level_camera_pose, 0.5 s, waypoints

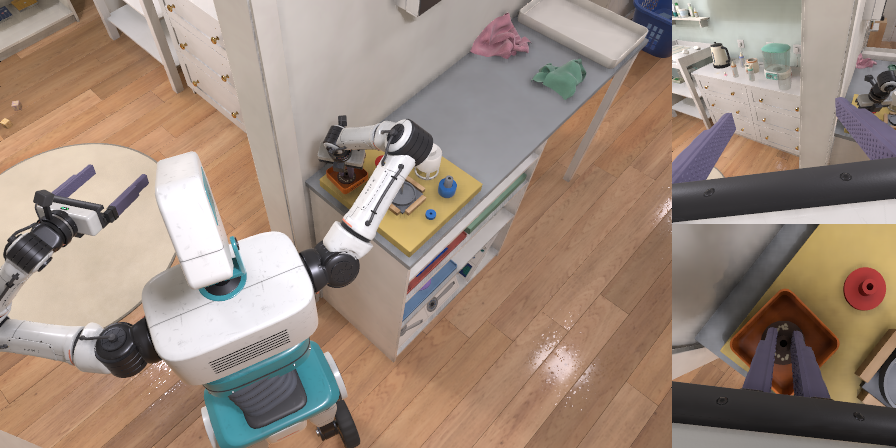R -15 1348 1066, 8 94 32, 97 0 -26, 18. L -515 935 742, 31 29 91, 95 -9 -30, 128. Base. Camera 1413, -3 84 54, 100 4 0
R496837517508594532597500474018 L371734435531529591595491470128 B500500500

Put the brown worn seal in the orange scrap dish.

R496837517508594532596500474035
